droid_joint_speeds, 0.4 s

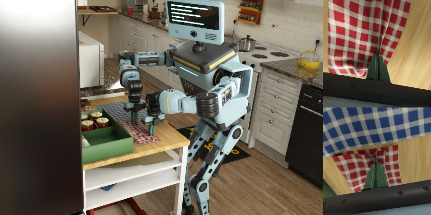R joints 113 24 -101 102 -94 75 -10, 462 -54 16, 1 7 -100, -100 1 -1, 2. L joints 112 35 -100 110 86 -76 -16, 448 119 16, -1 -7 -100, -100 2 1, 2. Torso joints 424. Base. Camera 1272 1507 848, -49 -78 -39, -86 51 6

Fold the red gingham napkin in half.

[-0.01, 0.02, 0.00, 0.06, 0.00, -0.01, 0.03, 0.82, 0.00, 0.02, 0.00, 0.06, -0.02, 0.00, 0.04, 0.84, 0.000, 0.000, 0.000, 0.000]
